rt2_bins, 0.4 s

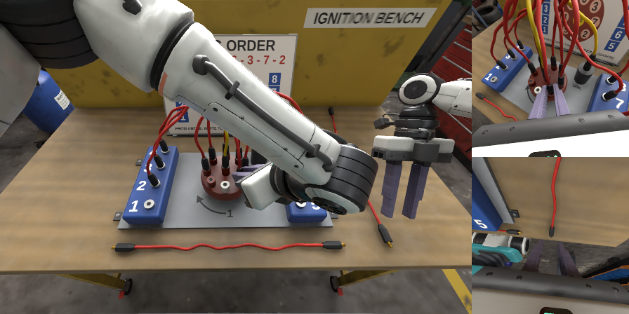R 331 -364 81, -64 4 -77, -6 -100 0, 37. L 404 -14 119, 54 39 -75, 58 -81 0, 17. Base. Head 0 50. Camera 146 0 491, 64 0 -77, 0 -100 0

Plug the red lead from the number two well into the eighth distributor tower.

0 128 128 128 128 128 128 182 128 127 121 128 128 128 255 128 128 128 128 128
